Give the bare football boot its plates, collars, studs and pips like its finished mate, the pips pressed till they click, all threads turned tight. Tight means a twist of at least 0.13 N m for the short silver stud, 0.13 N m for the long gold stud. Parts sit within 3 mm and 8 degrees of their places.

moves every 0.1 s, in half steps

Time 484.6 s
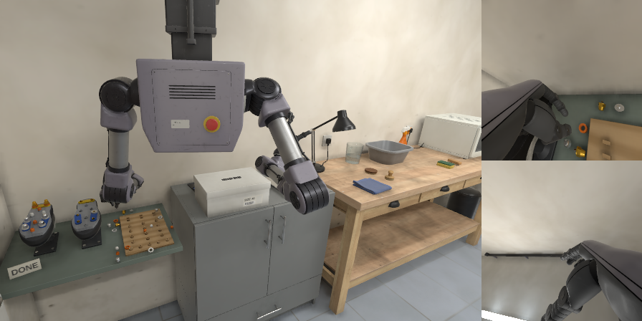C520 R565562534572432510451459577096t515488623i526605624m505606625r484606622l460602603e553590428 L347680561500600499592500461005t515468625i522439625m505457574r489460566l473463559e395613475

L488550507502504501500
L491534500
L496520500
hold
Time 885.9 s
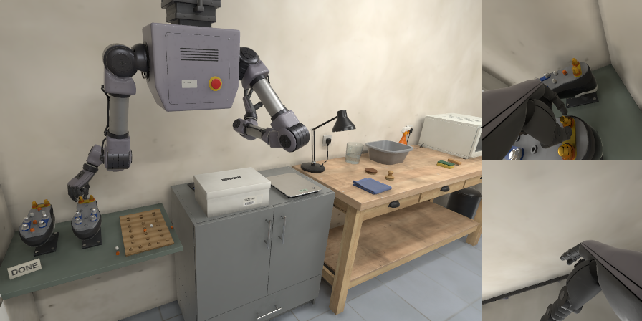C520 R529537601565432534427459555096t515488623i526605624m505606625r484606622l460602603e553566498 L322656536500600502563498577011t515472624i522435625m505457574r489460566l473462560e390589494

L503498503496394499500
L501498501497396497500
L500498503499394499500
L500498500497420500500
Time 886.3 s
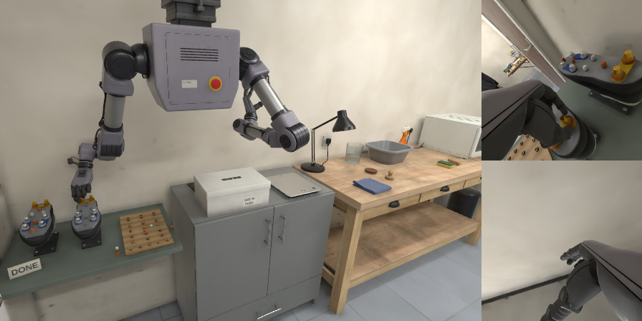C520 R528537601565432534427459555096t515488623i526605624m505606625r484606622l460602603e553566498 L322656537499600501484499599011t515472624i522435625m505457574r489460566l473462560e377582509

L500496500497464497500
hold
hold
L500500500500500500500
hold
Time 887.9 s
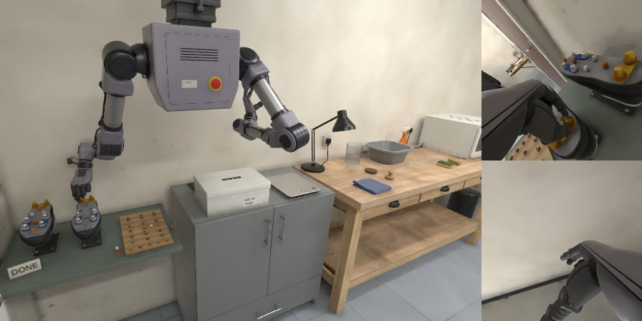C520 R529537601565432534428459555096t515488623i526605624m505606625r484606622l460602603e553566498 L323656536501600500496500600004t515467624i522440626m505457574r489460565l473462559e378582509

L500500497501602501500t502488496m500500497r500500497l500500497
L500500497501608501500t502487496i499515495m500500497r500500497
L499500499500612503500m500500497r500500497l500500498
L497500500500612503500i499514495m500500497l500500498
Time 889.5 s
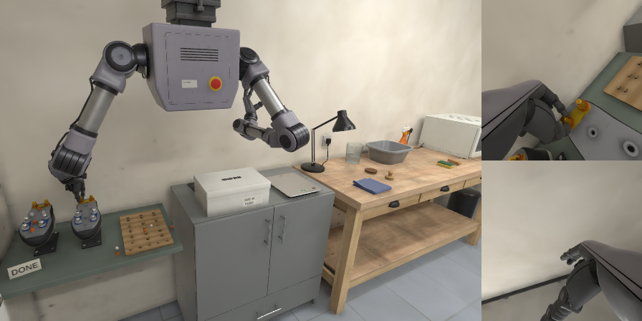C520 R529537601565432534427459555096t515488623i526605624m505606625r484606622l460602603e553566498 L321656537499600499511499401004t514467624i521442625m505455563r488457556l472460551e370577455

L500500503500604497500
L500500503500608497500
L500500503500612497500
L500500503500612497500
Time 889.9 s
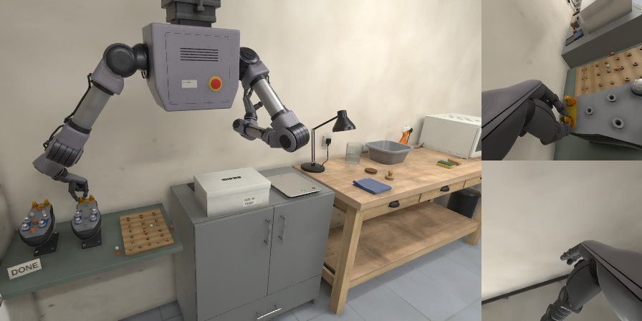C520 R529537601565432534427459555096t515488623i526605624m505606625r484606622l460602603e553566498 L321656537498600500438499421004t515467624i521442626m505455563r488457556l472460551e358575470

L501500501500612497500
L503500503499612499500
L503500503497608500500
L503500503496600499500
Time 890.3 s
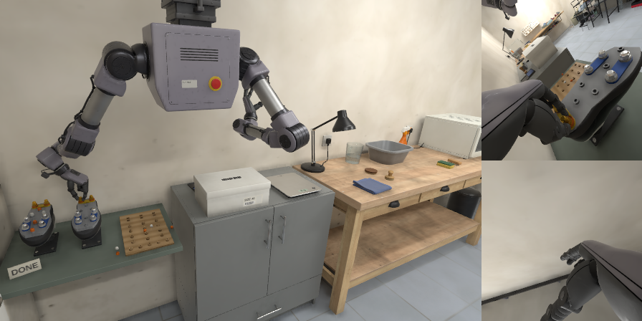C520 R529537601565432534428459555096t515488623i526605624m505606625r484606622l460602603e553566497 L322656537499600501400499491003t515466624i521441626m505455563r488457556l472460551e357574497

L503498503496560499500
L501500501497522500500
L501500501
hold
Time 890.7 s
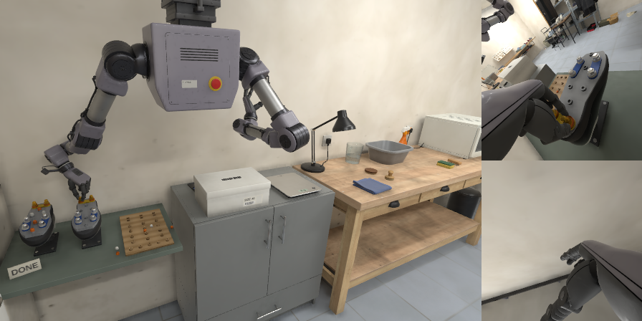C520 R529537601565432534428459555096t515488623i526605624m505606625r484606622l460602603e553566498 L322656537500600500402500518003t515466624i521441626m505455563r488457556l472460551e358573506

hold
Lt502491497i499510496
L501500501500496500500t501497499i500503499
L500500503500486500500t500501500i500499500
L499500501500470500500
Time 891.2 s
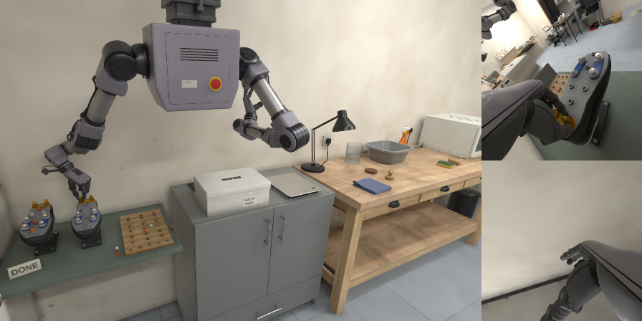C520 R529537601565432534428459555096t515488623i526605624m505606625r484606622l460602603e553566498 L322656537500600500401500514005t515468624i522440626m505455563r488457556l472460551e358573505

L497500500500440500500i500499500
L496502499500410500500t500501500i500499500
L497500497503398500500t500503500i500497500
L497500497503394500500t500506500i500495500m500501504r500501503l500501503
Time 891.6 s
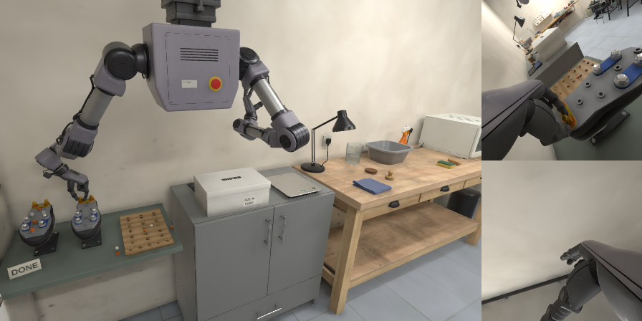C520 R529537601565432534427459555096t515488623i526605624m505606625r484606622l460602603e553566498 L322656538499600499409499458008t515469624i522438626m505455563r488457556l472460551e356575487

L497500497501396499500i500496499m500502507r500501505l500501504
L497500500503394500500t500502500i500498500m500502508r500501505l500501505
L499500496503394500500t500499500m500500506r500501505l500501505
L500500494503396500500i500501500m500499504r500501504
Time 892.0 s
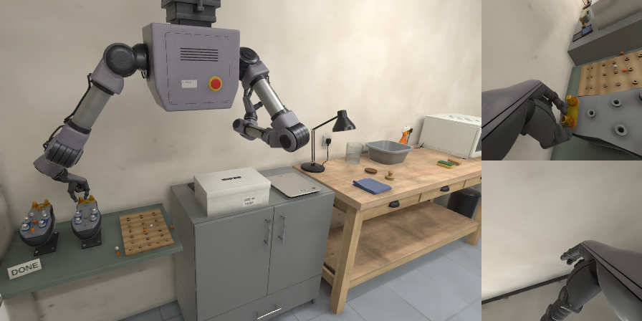C520 R529537601565432534427459555096t515488623i526605624m505606625r484606622l460602603e553566498 L321656537500600498456498410013t515473624i522434626m505457571r488458561l473462556e361575463

L499500499501398501500r500502504l500501502
L500500500503402503500m500500502l500500501
L501500499503406503500l500500501
L500500497501406501500
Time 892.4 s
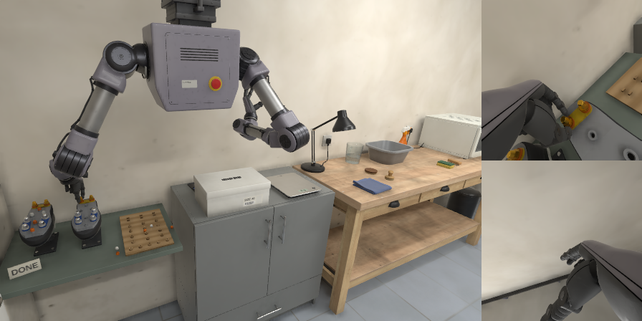C520 R529537601565432534428459555096t515488623i526605624m505606625r484606622l460602603e553566498 L321656536501600499536499407012t515472624i522435625m505456574r489460566l473462559e375579455

L501500499500404503500
L501500499500400503500
L501500499500398503500
L500498500499396504500
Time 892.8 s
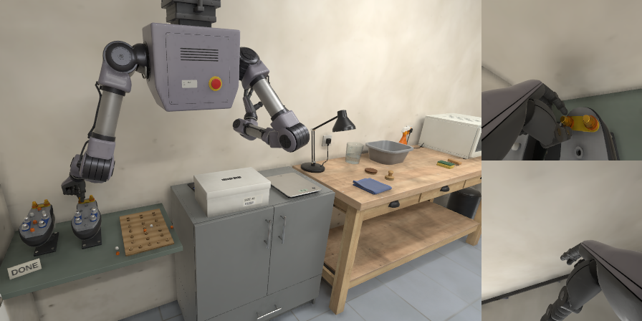C520 R529537601565432534428459555096t515488623i526605624m505606625r484606622l460602603e553566498 L321656536502600500588499453011t515472624i522435625m505456574r489460566l473462559e389585461

L503500500497394503500
L503500500499394501500
L501500499499396501500
L503498500497392500500
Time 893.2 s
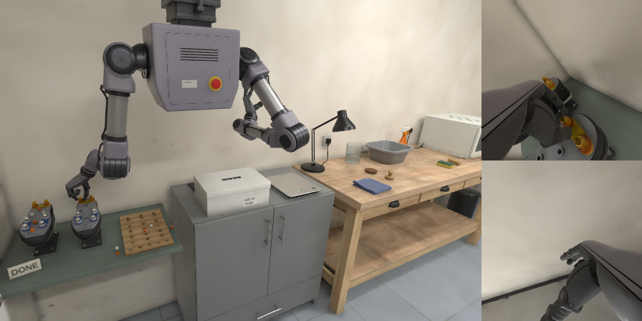C520 R529537601565432534428459555096t515488623i526605624m505606625r484606622l460602603e553566498 L322656536501600501596499527011t515472624i522435625m505456574r489460566l473462559e394589478

L504498501497392500500
L501498501497394500500
L501500501497394500500
L500498503497394500500
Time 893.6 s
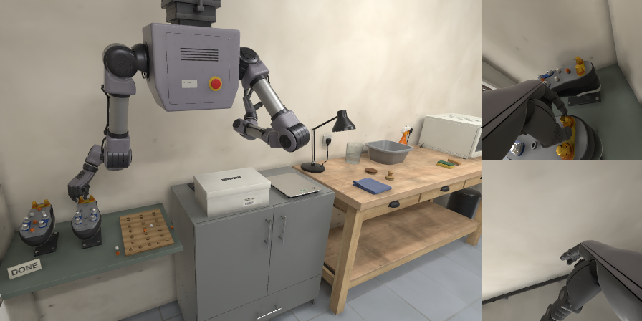C520 R529537601565432534427459555096t515488623i526605624m505606625r484606622l460602603e553566498 L322656536500600502549498587011t515472624i522435625m505456574r489460566l473462559e387588498

L501498504496394499500
L501498501497394497500
L501496501499418499500
L500496500499458499500
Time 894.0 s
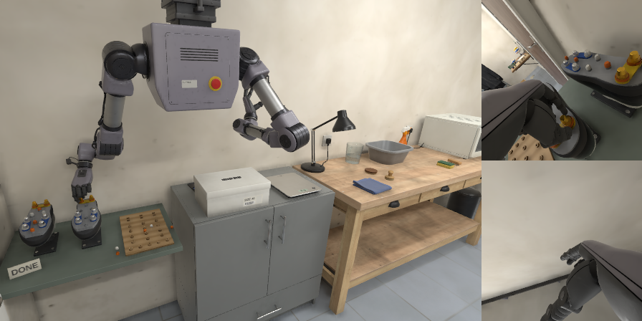C520 R528537601565432534427459555096t515488623i526605624m505606625r484606622l460602603e553566498 L322656537499600501480499598011t515472624i522435625m505456574r489460566l473462559e375581511

hold
hold
hold
hold
Lt501497500i500503500
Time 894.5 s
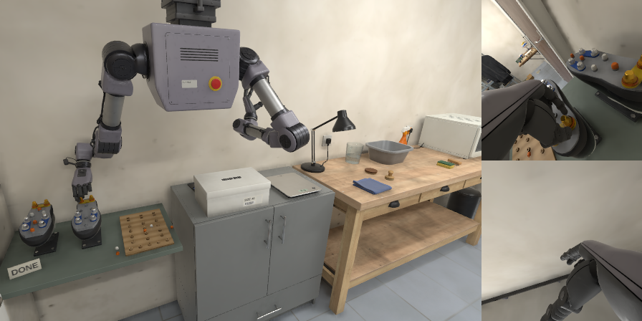C520 R529537601565432534427459555096t515488623i526605624m505606625r484606622l460602603e553566498 L323656537500600500475500597011t515472624i522435625m505456574r489460566l473462559e374580512

Lt500495500i499505500
hold
Lt500496500i500505500
L500500500500502500500t500496500i500501500
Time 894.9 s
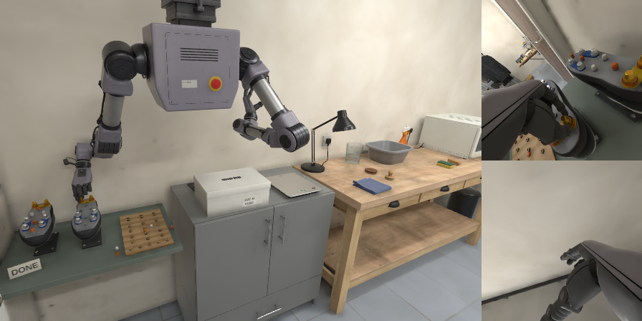C520 R529537601565432534428459555096t515488623i526605624m505606625r484606622l460602603e553566498 L323656536500600500475500597005t515468624i522439626m505456574r489460566l473462559e374580512

L500500500500508500500t501497499i500504499
L501502499500530500500t501492497i499509496m500500497r500499498l500500498
L500502497500556500500t502487495i499515494r500500497
L500502497500582500500t501487496m500500497r500500497l500500497
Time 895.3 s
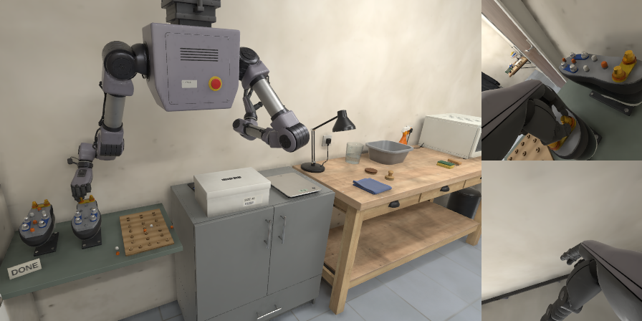C520 R529537601565432534428459555096t515488623i526605624m505606625r484606622l460602603e553566498 L323656536500600500497500600003t515466624i522441625m505456572r489460564l473462558e378582509

L499500499500598500500m500500497r500500497
L499500499501604501500m500500497r500500497l500500498
L497500497501610501500t503488496m500500497r500500497l500500498
L497500497500610503500
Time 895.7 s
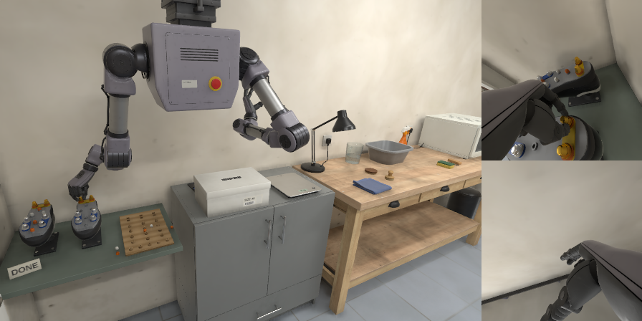C520 R529537601565432534428459555096t515488623i526605624m505606625r484606622l460602603e553566498 L322656536501600500567499574002t513466624i521441625m505456568r489460560l473462555e390589494

L497500500500606503500m500500497r500499497l500499498
L497500500501608501500
L497500500503610500500m500500497r500499498l500499498
L496500501503610500500
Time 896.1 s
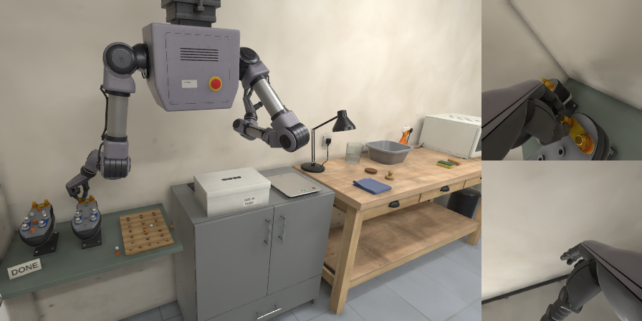C520 R529537601565432534428459555096t515488623i526605624m505606625r484606622l460602603e553566498 L322656536500600499600500505002t514466624i521441625m505456565r488459557l473461553e394589474

L496500501501608499500m500499498r500499499l500499498
L497500503501606499500
L497500503503606500500
L497500503503602500500
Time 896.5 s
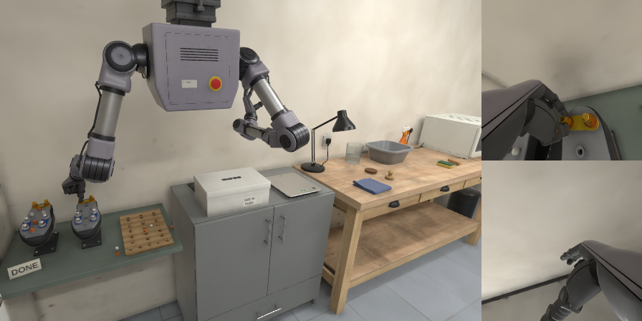C520 R529537601565432534427459555096t515488623i526605624m505606625r484606622l460602603e553566498 L321656536500600499574499433003t514466624i521442625m505455563r488458556l472460551e386584458

L497500503501596499500
L497500503501596499500
L497500503500594497500
L500500503500596497500
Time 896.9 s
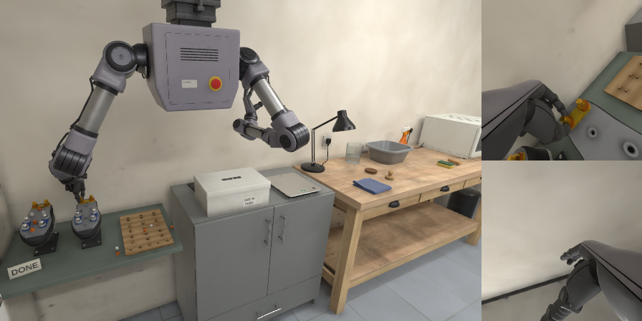C520 R529537601565432534427459555096t515488623i526605624m505606625r484606622l460602603e553566498 L321656536499600499513499401003t514467624i521442625m505455563r488458556l472460551e370577455

L500500503501602496500
L500498503501590496500
L500498503501552496500
L500498503500518497500
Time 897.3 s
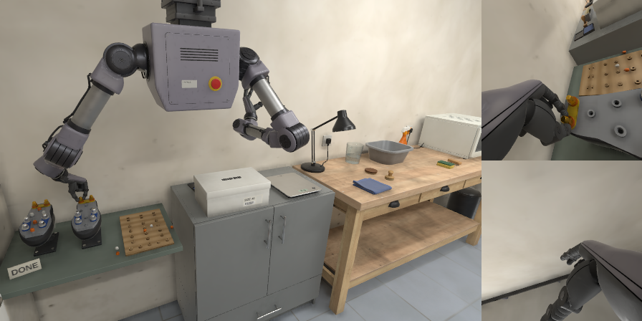C520 R528537601565432534428459555096t515488623i526605624m505606625r484606622l460602603e553566498 L321656537499600500456500410004t516467624i521442625m505455563r488458556l472460551e360574465

hold
hold
hold
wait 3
Lt501491498i499507498r500499500
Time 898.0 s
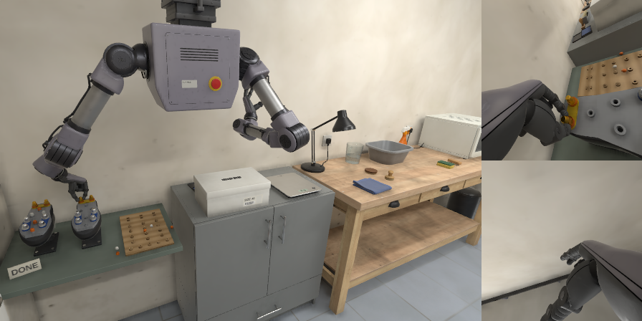C520 R529537601565432534427459555096t515488623i526605624m505606625r484606622l460602603e553566498 L321656537500600500455500411004t515467624i521442625m505455563r488458556l472460551e360574465

L500498503500496500500t500499500i500501500r500499500
L499498501500486500500t500501500i500499500r500501500
L499500501500470500500r500501500
L499502499500442500500i500499500
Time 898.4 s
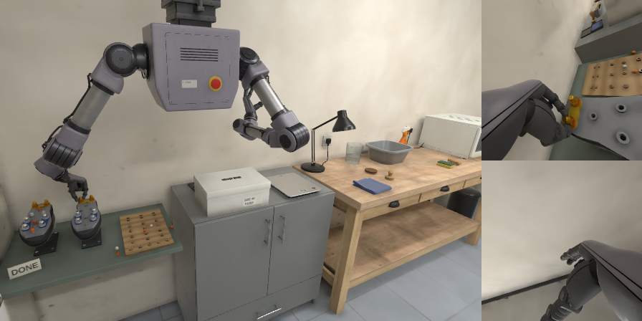C520 R528537601565432534428459555096t515488623i526605624m505606625r484606622l460602603e553566498 L321656537500600499471499404007t515469624i522441625m505455563r488458556l472460551e361574463

L500502497500416500500t500500499i500498500
L501502496501406501500t500502500i500497500
L503500497501404501500t500503500
L503500497501406501500
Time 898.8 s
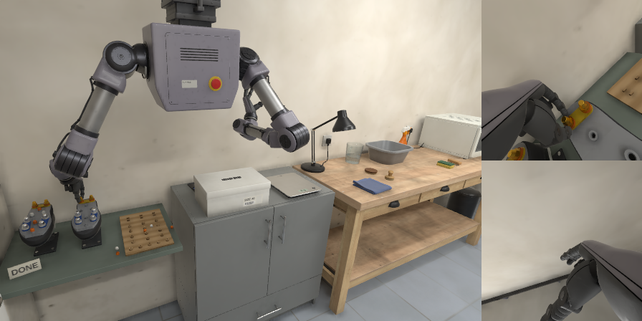C520 R529537601565432534428459555096t515488623i526605624m505606625r484606622l460602603e553566498 L321656537501600499537499407010t515472624i522438625m505455563r488458556l472460551e373578455

L501500499501404501500
L501500499500404503500i500499500m500501503r500501503l500501502
L503502497499398501500i500498500m500500506r500501505l500501504
L504502499499394501500m500500506r500501505l501502505
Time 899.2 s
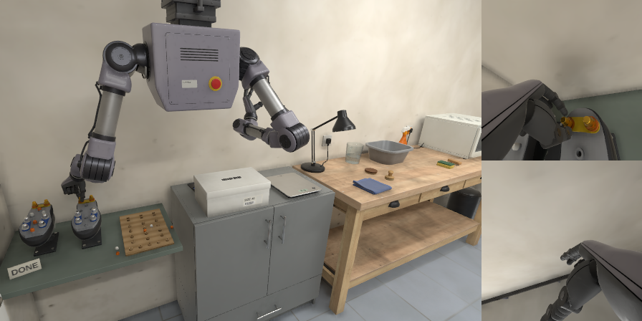C520 R529537601565432534428459555096t515488623i526605624m505606625r484606622l460602603e553566498 L321656536501600500589499455011t515472624i522436625m505456568r489459560l473461554e388585460

L501502499499394501500m500500506r500501506l500501505
L503500500499396501500m500501505l500501504
L501500499499394501500r500500503
L503500500496418501500m500500502
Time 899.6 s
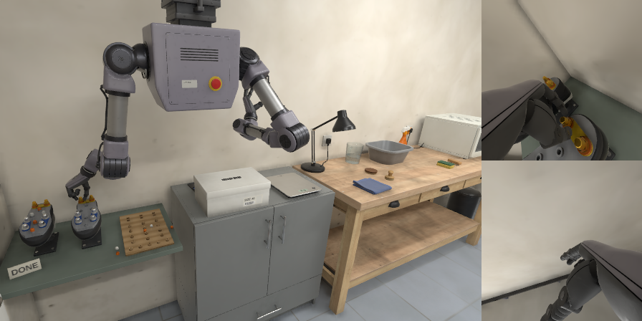C520 R529537601565432534428459555096t515488623i526605624m505606625r484606622l460602603e553566498 L322656536500600501596499528011t515472624i522436625m505457573r489460565l473463559e394589476

L503498500496458501500i500499500r500500501l500500501
L503500497497488500500
hold
hold
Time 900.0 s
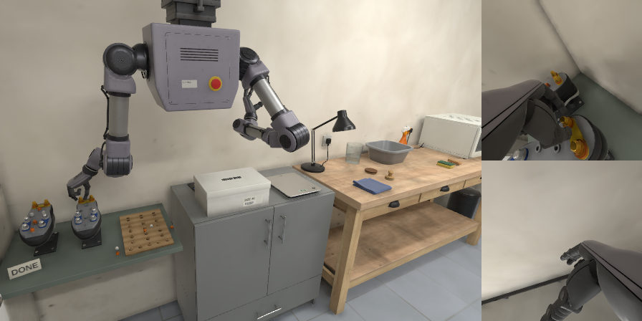C520 R529537601565432534428459555096t515488623i526605624m505606625r484606622l460602603e553566498 L322656536500600500592500538012t515472624i522435625m505456574r489460566l473463560e394590482

hold
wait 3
L500502497
hold
hold
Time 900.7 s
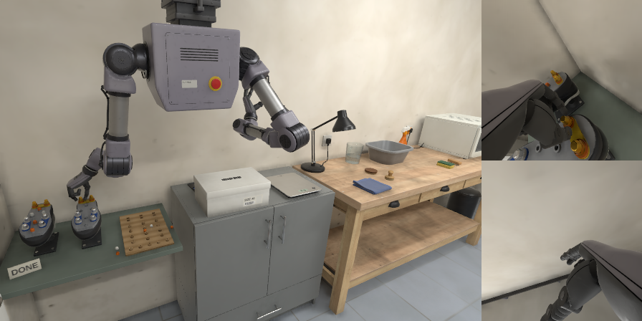C520 R529537601565432534428459555096t515488623i526605624m505606625r484606622l460602603e553566498 L322656535500600500592500538012t515472624i522435625m505456574r489460566l473463560e394590482

hold
L500500500500524500500
L499500499500542500500t500496500i500503500
L499500496500532500500
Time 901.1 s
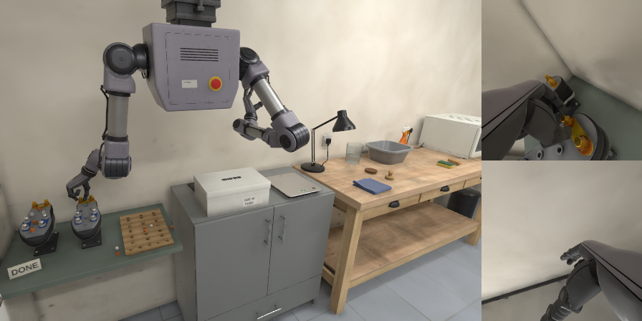C520 R529537601565432534428459555096t515488623i526605624m505606625r484606622l460602603e553566498 L322656535500600499598500521009t515470624i522436625m505456574r489460566l473463560e395589478

Li500503500
L500500503501504501500t500497500i500503500
L500500500500508500500t500497500i499503500
L500500500500528500500t501502500i500503500
